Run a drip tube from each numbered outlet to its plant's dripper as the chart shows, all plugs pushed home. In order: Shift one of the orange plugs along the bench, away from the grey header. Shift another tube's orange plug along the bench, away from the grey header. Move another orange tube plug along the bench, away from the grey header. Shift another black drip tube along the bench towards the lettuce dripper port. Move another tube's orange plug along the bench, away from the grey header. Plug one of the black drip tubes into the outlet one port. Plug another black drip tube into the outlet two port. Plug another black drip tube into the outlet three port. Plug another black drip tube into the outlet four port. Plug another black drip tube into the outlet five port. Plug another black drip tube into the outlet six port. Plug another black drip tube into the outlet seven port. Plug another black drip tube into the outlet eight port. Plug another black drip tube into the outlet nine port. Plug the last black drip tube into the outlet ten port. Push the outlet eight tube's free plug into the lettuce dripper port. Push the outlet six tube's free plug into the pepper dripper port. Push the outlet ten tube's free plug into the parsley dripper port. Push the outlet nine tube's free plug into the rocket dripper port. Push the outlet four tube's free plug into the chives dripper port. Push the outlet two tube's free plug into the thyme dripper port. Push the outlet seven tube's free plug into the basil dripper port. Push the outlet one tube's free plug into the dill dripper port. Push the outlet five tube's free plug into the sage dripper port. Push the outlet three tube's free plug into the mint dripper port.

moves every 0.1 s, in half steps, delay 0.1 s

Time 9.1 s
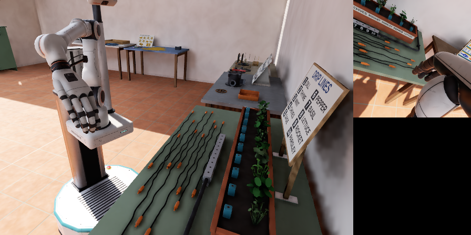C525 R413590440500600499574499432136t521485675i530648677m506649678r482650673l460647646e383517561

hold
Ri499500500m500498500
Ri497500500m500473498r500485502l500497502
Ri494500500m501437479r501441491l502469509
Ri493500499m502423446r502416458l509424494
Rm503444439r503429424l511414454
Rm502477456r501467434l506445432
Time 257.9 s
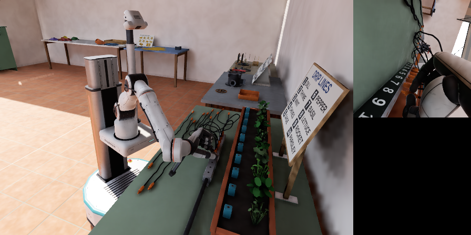C525 R549638458590541514485498599000t525552655i526578657m509564589r485561579l469559572e453573502

R500504502
R498504502
Rt502506497i501494497
Rt502507497i501493496
R500504502t502508497i501492496
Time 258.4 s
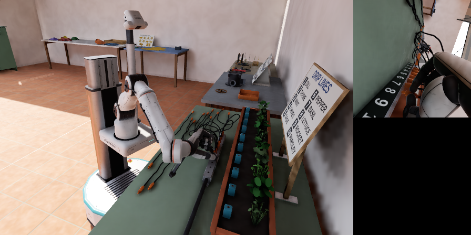C525 R549639458590541514485498599000t525552655i526578657m509564589r485561579l469559572e453573501

Rt502509496i502491495
R500502502t502511495i502490494
R500498502i502489494
R500494502
R500490502t503510496i502491495
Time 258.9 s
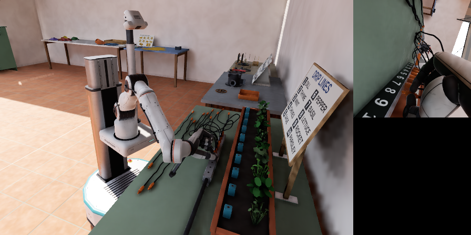C525 R549639458590541514485498599000t525552655i526578657m509564589r485561579l469559572e453573502

R498488502t502506497i501494497
Rt501505498i501495498
hold
Ri501495497
hold
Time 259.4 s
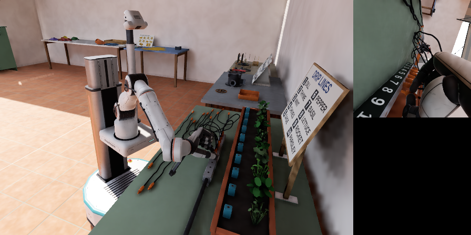C525 R549638458590541514485498599000t525552655i526578657m509564589r485561579l469559572e453573502

hold
R496498499498500498500
R495500497497500495500
R495502497496500497500
R498502500
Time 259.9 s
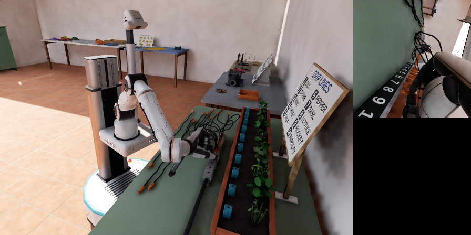C525 R549638457591539514485500599000t525552655i526578657m509564589r485561579l469559572e453573502

R500504502
R500506502
R498506502
R498504502
hold
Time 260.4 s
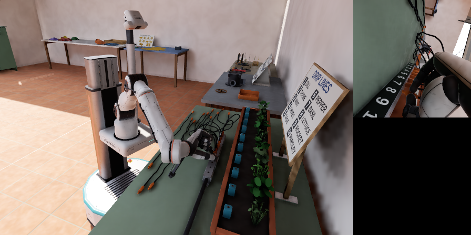C525 R549639457591540514485500599000t525552655i526578657m509564589r485561579l469559572e453573501

Rt501506497i501494497
Rt501507497i501493496
Rt501508497i501492496
Rt501509496i502491495
R500502502500502500500t502512494i503488493
R502506502500510500500t502515493i503485492
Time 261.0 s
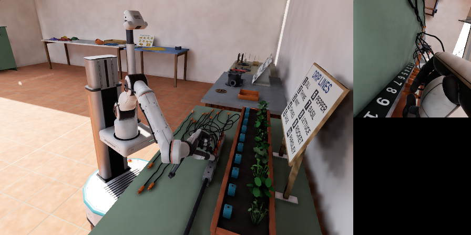C525 R549639457591540513485500599000t525552655i526578657m509564589r485561579l469559572e453573502

R502510502i503485491
R498512498500492500500i502485491
R499514494500476500500
R500514492500472500500
R499512496498480500500
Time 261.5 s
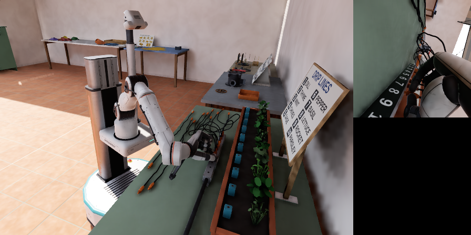C525 R549641457590539517481500598000t523553655i527578657m509564589r485561579l469559572e454576499

R500514500498502500500
R502514502500522500500
R499512504500530502500
R499512504500524502500
R498514502500502502500
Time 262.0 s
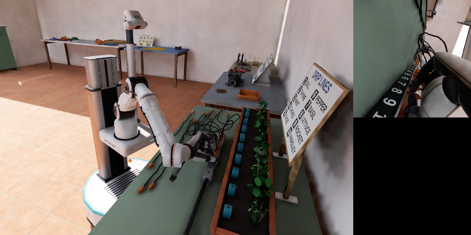C525 R549642457591539513486500599000t523553655i526578657m509564589r485561579l469559572e453574501

R496512497500484500500
R498504498500490500500
R498498502500500500500
hold
R498498502500502500500
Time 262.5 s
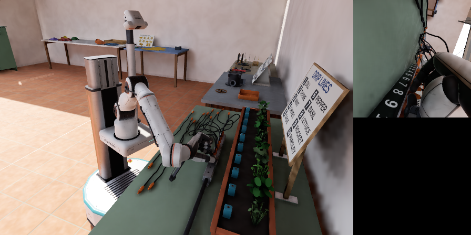C525 R549643457591540514485500599000t523553655i526578657m509564589r485561579l469559572e454575500

Rt505514493
hold
Rt503509495i502490494
Rt501502499i501497499
Rt500499500i500501500
Rt500498500i500502500
Rt500498500i500502500
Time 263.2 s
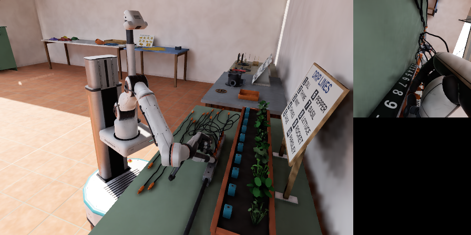C525 R549643457591540513486500599000t524551655i526580657m509564589r485561579l469559572e453574501

Rt500497500i500503500
Rt500495500i499507500m500499504r500499502l500499502
Rt500497500m500498509r501495505l500499505
Rt501499500i499503499m500497511r500497508l500498505
Rm500499510r500499505l501498507
R494496501m500500503r500500503
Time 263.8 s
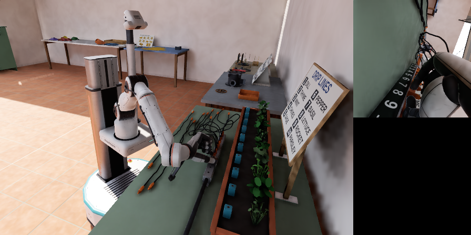C525 R549643457591540513485500599005t524547655i525586657m509561599r486557586l468558577e453574501

R474490497m500500503r500500503l500500504
R458480495m499500503l501500502
R454466495r500500503l501500502
R457456493497496504500m500501502r500500503
R456456487490488516500m500501502r500500503l501499502
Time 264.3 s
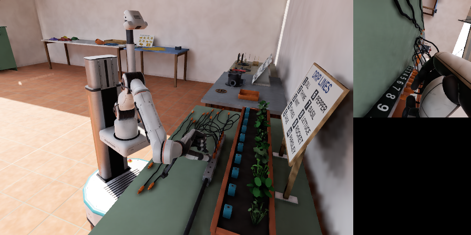C525 R541638456591540513486500599004t524548655i525586657m509561604r486557590l469556583e449571502

R457468483486480528500i500499500r500500503
R459480479481476533500
R461492480479476534500
R461494480477476534500
R461496480475476534500
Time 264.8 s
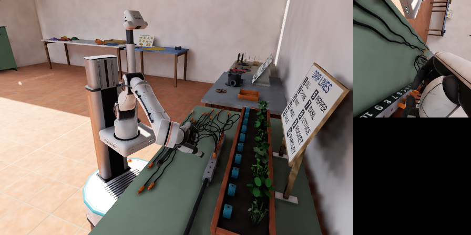C525 R528633451574564520467510594005t524548655i525586657m509561605r486557594l470555585e450572501

R461496480470478535500
R459496481470480535500
R459498481472480535500
R457502479472480535500
R455506480472480537500
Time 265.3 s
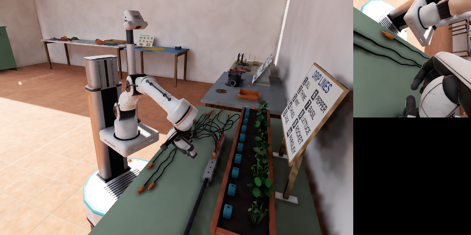C525 R515633444548587512445520581005t524548655i525586657m509561605r486557594l470555585e455573502

R455506480472482537500
R455508480474484537500
R455512480473484539500
R455514480473484541500
R457514481475484542500
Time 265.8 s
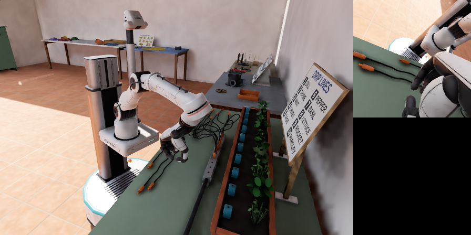C525 R502637437517598493427517566005t524548655i525586657m509561605r486557594l470555585e459571507

R457514481475484540500
R457514481473484539500
R457516481474482537500
R459518481474482536500
R463520482473482533500
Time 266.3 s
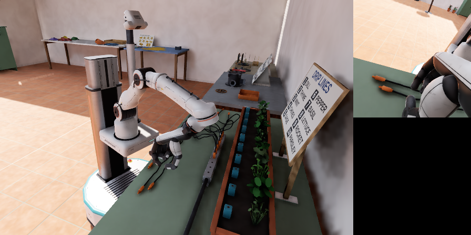C525 R488641430485594471414502551005t524548655i525586657m509561605r486557594l470555585e462568513

R466526485476484528500
R478536489487490516500
R489536492494496507500
R496522497
hold
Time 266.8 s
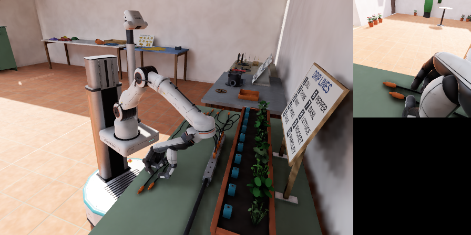C525 R482649426474586456410494543005t524548655i525586657m509561605r486557594l470555585e463567516

hold
R492504488500502498500
R485510472
R483512466500502500500
R484512470500502500500
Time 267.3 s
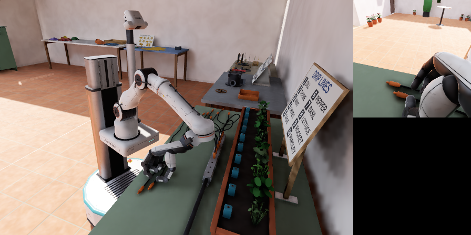C525 R480651422474586456410495544005t525548655i525586657m509561605r486557594l470555585e463569514

R490512481
R494514491
R496514497498500500500
R498514502
hold
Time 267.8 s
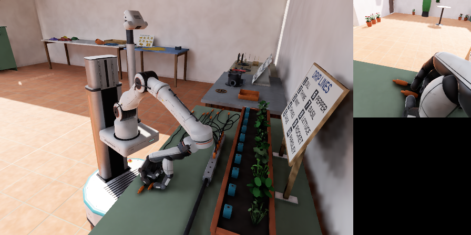C525 R478655418473586456411495545004t525548654i525586657m509561605r486557594l470555585e464572510

R500504502
hold
Rt498499501
Ri500499500
Rt498502501i500496500
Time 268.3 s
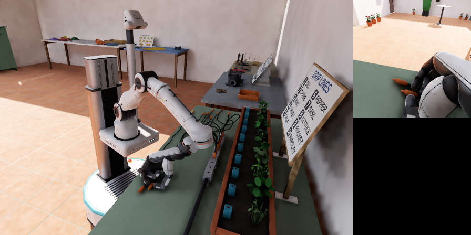C525 R478655418473586456411495545004t526549654i525586657m509561605r486557594l470555585e464572510

Rt499504501i501495500
R498504502i501495500
Rt499504500i501495500
Ri500495500
Rt499499500i500499499
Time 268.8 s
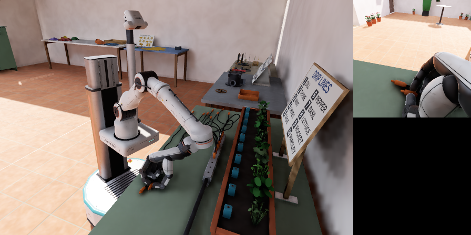C525 R478655418473586456411495545000t526552655i526581657m509562606r486557594l470555585e464572510

Rt499504498i501494497m500500498r500500498l500500498
Rt500508496i502491495m500499495r500500496l501500496
R498500502t499505498i500494497r500500496
R498494502t499504499i500496499m500500495r500500496l501501496
R498484502i500495498m500500496r500501496
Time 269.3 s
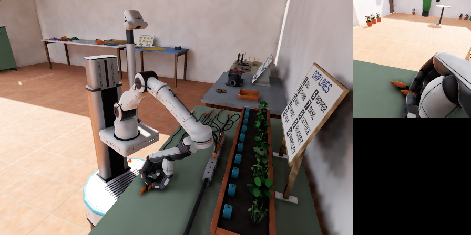C525 R478655418473586456411495545000t525553654i526579656m509561600r486557589l470556580e464572510

R500472500t500505498m500500496l500501497
R500466500t501506497i501494497m500500496r500501496l500501497
R500466502t501505498i501495498m500500496r500501496l500501497
R498468502m500500496r499501496l500501497
R498472502m500501496r499501497l500501497
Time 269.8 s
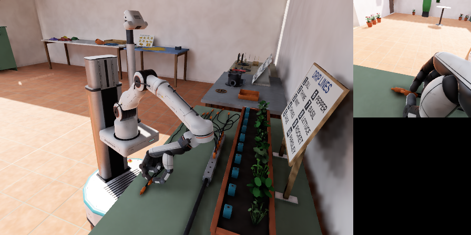C525 R478648418473586456411495545000t525552655i526578657m509561594r486558584l470558576e463570512

R498480500t500505498m500501497r499501497l500501497
R500490500
Rm500502498r500502498
hold
hold
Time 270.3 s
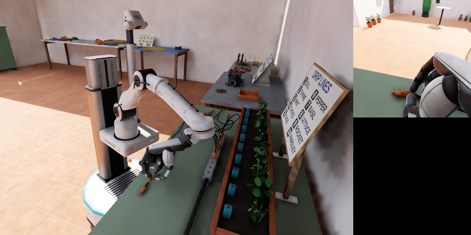C525 R478644418473586456411495545000t524552655i526578657m509563590r486560580l469559573e463569512

R507494506504506493500
R518488510507512485500
R530482514511518478500t501506497r500501499l500501500
R537480518512520470500t501507497i501494497
R539476518513522466500t501508496i501492496
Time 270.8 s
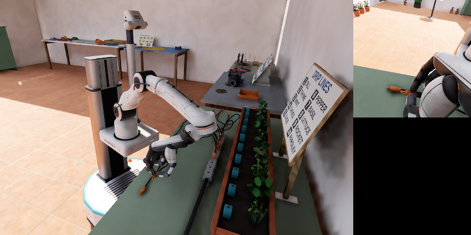C525 R485641421483592465417505555000t525552655i526578657m509564589r486561579l469560572e463572509

R541474519514522464500t501509496
R545474520512522462500t501510495i502490495
R545474522510522459500t501511495i502489494
R547474522509520459500
R550474525509518459500
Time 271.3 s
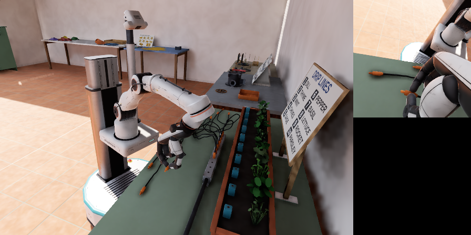C525 R497636427506597476433522571000t525552655i526578657m509564589r486561579l469560572e461573506

R552474525513518458500
R554476526515516458500
R556480526519514459500
R555482528523510460500
R556484526524510462500
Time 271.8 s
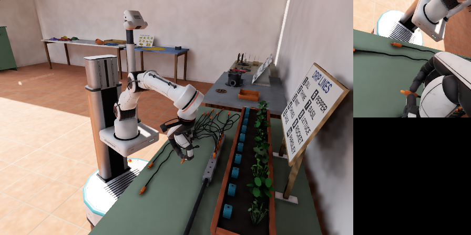C525 R514630434538592486455531584000t525553655i526578657m509564589r486561579l469560572e456571506

R554488526528510463500
R552492525530508463500
R549494520532508466500
R547496520531508468500
R545498522532508466500
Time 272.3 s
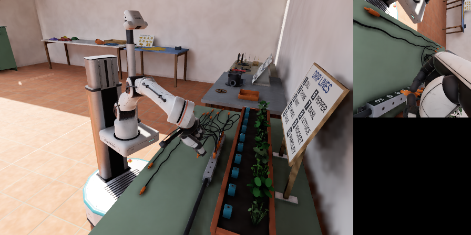C525 R530627442563577505471518594000t525553655i526578657m509564589r486561579l469560572e455575500

R543498521532510466500
R543498521529512467500
R541500521527514467500
R535504518523514470500
R520518512514510480500
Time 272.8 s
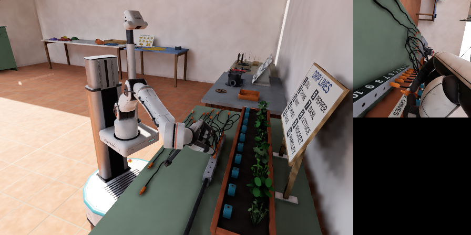C525 R544626448583553516483498599000t524553655i526578657m509564589r486561579l469560572e453578497

R509530506506504489500
R502524502
Rt501508496i502493496m500500499l501500500
Rt501507497i501494497
Rt501505498i501495498
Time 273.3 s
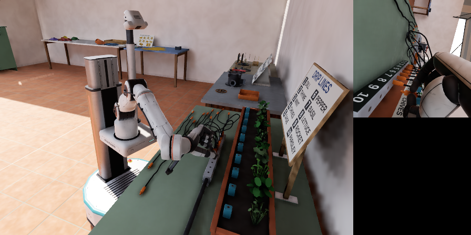C525 R546630449587546516486494599000t525552655i526578657m509564589r486561579l469560572e453578497

hold
Ri501495497
hold
hold
hold
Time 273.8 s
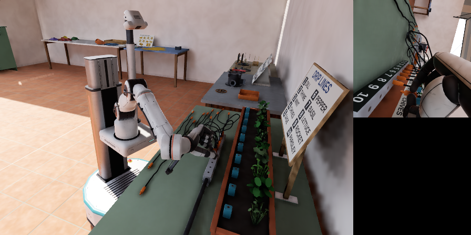C525 R546630449587546515486494599000t525552655i526578657m509564588r486561579l469560572e453578497

hold
hold
hold
hold
hold
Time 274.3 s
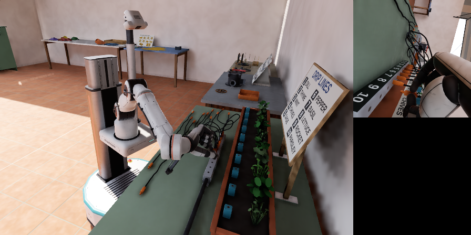C525 R546630449587546515486494599000t525552655i526578657m509564588r486561579l469560572e453578497

hold
hold
hold
hold
hold
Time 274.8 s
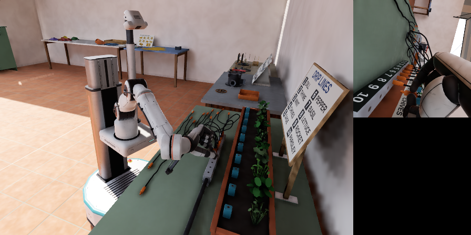C525 R546630449587546515486494599000t525552655i526578657m509564588r486561579l469560572e453578497

hold
hold
hold
hold
R498500502
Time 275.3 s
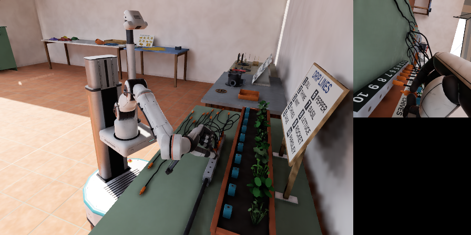C525 R546630449587546515486494599000t525552655i526578657m509564588r486561579l469560572e453578497

R498508502
R498516502
R500520502500500498500
R500520502
R498520502
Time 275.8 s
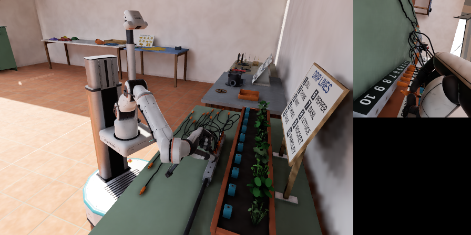C525 R546634449588546516486494599000t525552655i526578657m509564588r486561579l469560572e453579497

R498516502
R500510502
hold
hold
hold
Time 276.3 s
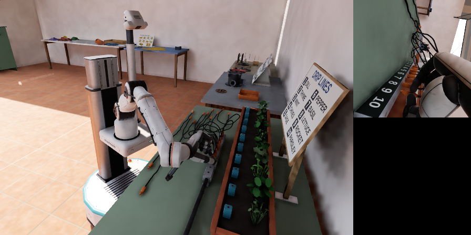C525 R546637449588546516486494599000t525552655i526578657m509564588r486561579l469560572e453580496

hold
hold
hold
hold
hold
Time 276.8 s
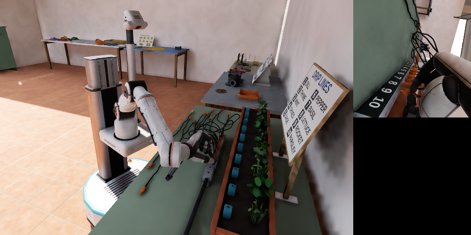C525 R546637449588546516486494599000t525552655i526578657m509564588r486561579l469560572e453579496

hold
hold
hold
R498500502499500496500
R498502502499500494500
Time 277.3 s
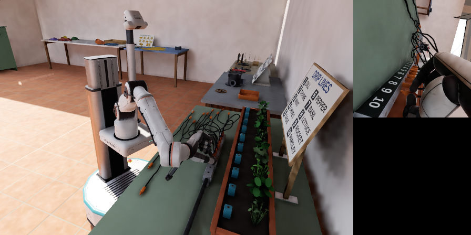C525 R546637449588545515486494599000t525552655i526578657m509564588r486561579l469560572e453579496

R498504502
R500506502
R500506502
R500504502
hold
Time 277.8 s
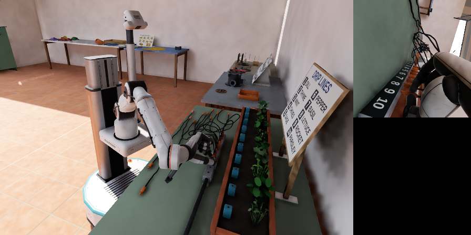C525 R546639449589543515485495599000t525552655i526578657m509564588r486561579l469560572e453580496

Rt501507497i501494497
Rt501508497i501493497
Rt501509496i501492496
Rt501510495i502491495
Rt501511495i502490495
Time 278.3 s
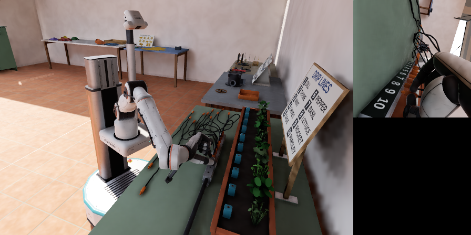C525 R546639449589543515485495599000t524552655i526578657m509564588r486561579l469560572e453580496

Rt501512494i502489494
hold
hold
R498504502500506500500
R498508502500512500500t502515493i503486492
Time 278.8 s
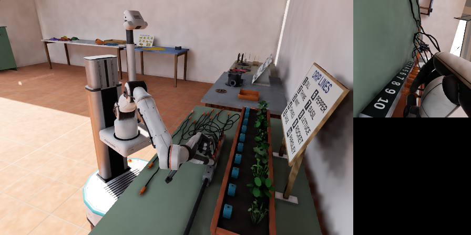C525 R546639449589543514487495599000t524553655i526578657m509564588r486561579l469560572e453579496

R498512500500498500500
R498512498500478500500t503515493
R501514496502470500500i503485491
R501514496502476500500
R500514498500498500500
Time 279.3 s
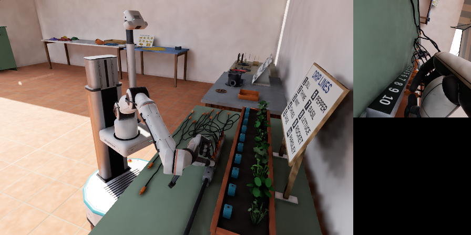C525 R546641449587543525475494597000t522554654i528579657m509564588r486561579l469560572e456586492

R500512502500520500500
R499510504498530500500
R501512506498528502500t506514493
R500512502500506502500
R498512498500484500500
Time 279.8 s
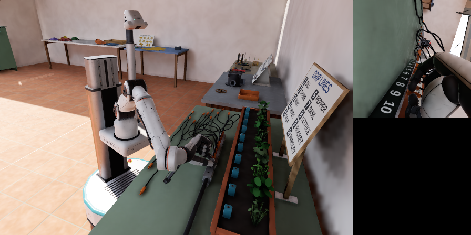C525 R546642449589543512489494599000t521554654i530579657m509564588r486561579l469560572e453579496

R498508500
R498502502500500500500
hold
hold
R498500502t504511495i499487493
